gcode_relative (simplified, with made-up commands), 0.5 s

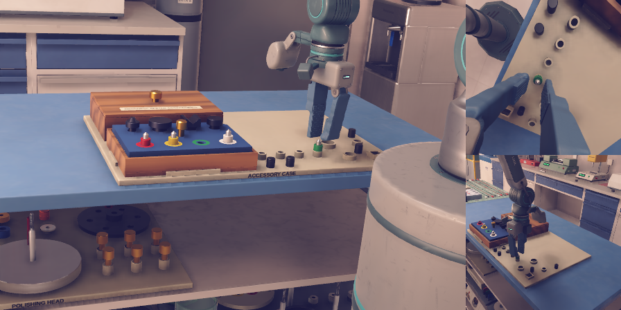R 423 215 59, 0 1 -100, 79 62 0, 27. Base. Camera -906 343 455, 94 2 -33, 5 -100 8

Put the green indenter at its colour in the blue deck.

G91 G1 X-2.1 Y-1.2 Z-22.9
